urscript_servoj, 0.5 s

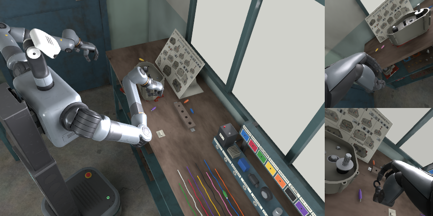R joints 41 27 -50 99 10 -101 87, 603 -89 136, 2 -1 -100, 85 -53 2, 8, tips 17 28 108, 25 61 109, 6 44 69, -13 41 62. L joints -32 103 10 123 70 -30 33, 500 400 173, 1 -1 -100, -98 17 -1, 22, tips 17 -27 124, 25 -66 124, 6 -66 125, -13 -40 66. Torso joints 687. Base. Camera -209 -885 1303, 49 45 -75, 71 -70 5
servoj([0.7102, 0.4639, -0.8758, 1.7334, 0.1761, -1.7703, 1.5138]) # right
rq_move(235) # right
set_thumb([0.017, 0.028, 0.108]) # right
set_index([0.025, 0.061, 0.109]) # right
set_middle([0.006, 0.044, 0.069]) # right
set_ring([-0.013, 0.041, 0.062]) # right
servoj([-0.5507, 1.7990, 0.1694, 2.1407, 1.2167, -0.5310, 0.5701]) # left
rq_move(196) # left
set_thumb([0.017, -0.027, 0.124]) # left
set_index([0.025, -0.066, 0.124]) # left
set_middle([0.006, -0.066, 0.125]) # left
set_ring([-0.013, -0.040, 0.066]) # left
set_torso([0.687])
set_base([0.000, 0.000, 0.0000])

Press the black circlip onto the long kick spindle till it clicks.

servoj([0.9642, 0.2508, -0.8812, 1.4179, 0.2345, -1.7870, 1.5145]) # right
rq_move(245) # right
set_thumb([0.018, 0.030, 0.107]) # right
set_index([0.025, 0.058, 0.108]) # right
servoj([-0.5505, 1.7991, 0.1682, 2.1414, 1.2149, -0.5301, 0.5717]) # left
rq_move(194) # left
set_thumb([0.017, -0.027, 0.123]) # left
set_index([0.026, -0.067, 0.124]) # left
set_middle([0.006, -0.066, 0.124]) # left
set_base([0.000, 0.000, -0.0002])
